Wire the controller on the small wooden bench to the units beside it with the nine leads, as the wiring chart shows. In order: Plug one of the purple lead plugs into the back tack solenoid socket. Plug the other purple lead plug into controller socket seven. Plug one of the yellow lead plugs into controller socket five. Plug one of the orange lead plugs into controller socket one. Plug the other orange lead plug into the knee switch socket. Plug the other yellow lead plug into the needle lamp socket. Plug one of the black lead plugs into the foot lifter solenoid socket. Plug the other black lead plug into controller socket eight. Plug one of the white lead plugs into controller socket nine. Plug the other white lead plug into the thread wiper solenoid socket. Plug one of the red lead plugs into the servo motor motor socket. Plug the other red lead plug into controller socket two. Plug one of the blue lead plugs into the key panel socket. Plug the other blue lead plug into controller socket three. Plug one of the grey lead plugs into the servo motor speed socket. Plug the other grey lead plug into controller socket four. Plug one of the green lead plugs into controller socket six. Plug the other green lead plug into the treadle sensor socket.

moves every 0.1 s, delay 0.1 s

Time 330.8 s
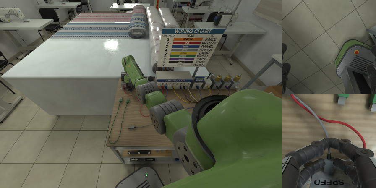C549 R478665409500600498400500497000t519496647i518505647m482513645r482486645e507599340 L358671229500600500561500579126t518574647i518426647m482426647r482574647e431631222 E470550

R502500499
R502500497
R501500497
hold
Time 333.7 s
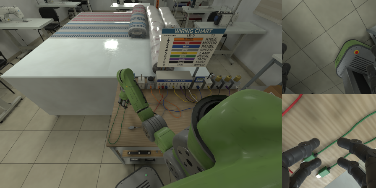C549 R473660363494600497435494424026t519479646i518521647m482521647r482479647e516620302 L358671228500600499561500579126t518574647i518426647m482426647r482574647e431631221 E470550

R492505454497469501500
R491506454497469502500
R491506456497471501500
R492504462497475501500
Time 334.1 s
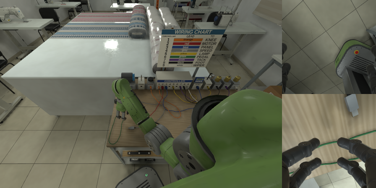C549 R469663343495599491477490403026t519479646i518521647m482521647r482479647e519620290 L358672228500600499561500579126t518574647i518426647m482426647r482574647e431632221 E470550

R494503471497481501500
R496502480498487500500
R498500489499493500500
R500500496499497500500
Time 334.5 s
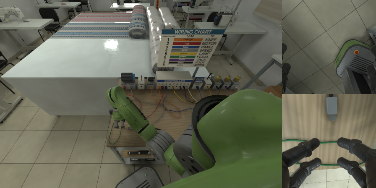C549 R466665330498599487507487401026t519479646i518521647m482521647r482479647e520620284 L358672228500600499561500579126t518574647i518426647m482426647r482574647e431632221 E470550

hold
hold
hold
B498496500
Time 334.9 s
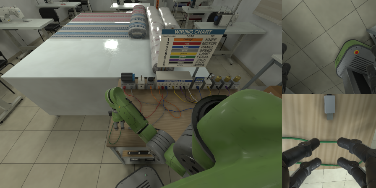C549 R466665329498599486509486401026t519479646i518521647m482521647r482479647e520619284 L358672228500600499561500579126t518574647i518426647m482426647r482574647e431632221 E470550

B492485500
B484472500
B479462500
B477459500
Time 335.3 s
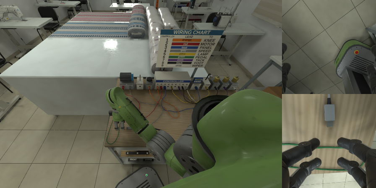C549 R468665329499599486509486401026t519479646i518521647m482521647r482479647e524619284 L360673228501600499561500579126t518574647i518426647m482426647r482574647e435632221 E470550

B479463500
B485474500
hold
hold
